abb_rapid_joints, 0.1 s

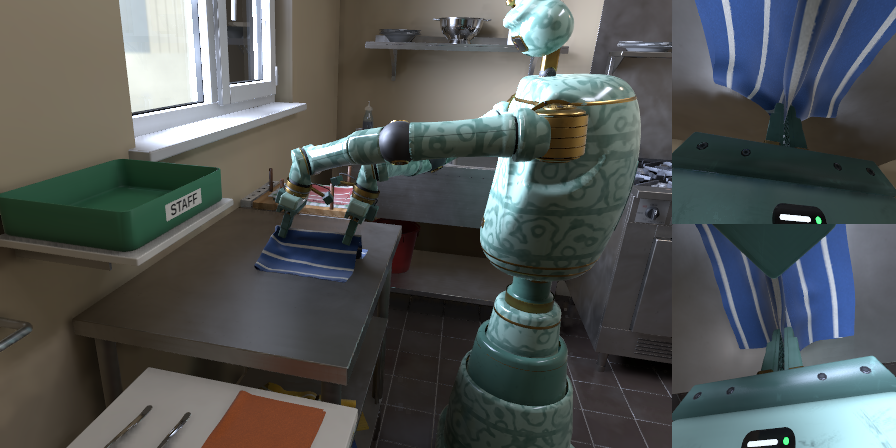R joints 65 -14 -72 63 72 -109 105, 492 127 945, 29 1 -96, 0 -100 -2, 4. L joints 90 7 -113 40 113 -67 -124, 670 128 944, 29 0 -96, 0 100 0, 4. Torso joints 388. Base. Camera 248 1286 1413, 22 -91 -34, -97 -24 3
T_ROB_R: MoveAbsJ [64.7,-14.1,-72.2,63.0,71.9,-109.5,104.7], vmax, fine, tool0;
T_ROB_R: g_MoveTo 3.8;
T_ROB_L: MoveAbsJ [90.0,6.5,-113.4,40.5,112.8,-66.8,-124.4], vmax, fine, tool0;
T_ROB_L: g_MoveTo 3.6;
Set_torso [387.6];
Set_base [0.0,0.0,0.0];

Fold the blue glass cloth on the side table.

T_ROB_R: MoveAbsJ [66.0,-13.3,-69.9,67.4,75.7,-114.5,108.3], vmax, fine, tool0;
T_ROB_R: g_MoveTo 1.4;
T_ROB_L: MoveAbsJ [94.5,8.3,-115.6,46.7,113.9,-69.6,-119.9], vmax, fine, tool0;
T_ROB_L: g_MoveTo 1.7;
Set_torso [388.5];
